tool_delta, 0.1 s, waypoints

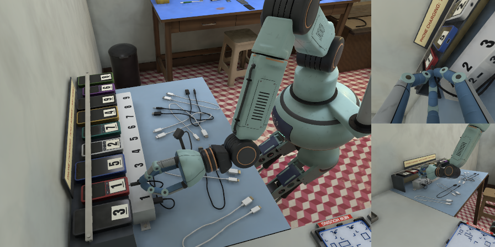R -101 557 418, -95 17 -25, 17 98 5, 0, tips 0 -5 144, 8 4 145, -7 4 145. Base. Camera 672, 0 66 75, 100 0 0

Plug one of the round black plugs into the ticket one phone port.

R501499506500500500504t500510495i480491486m519490488 B500500500
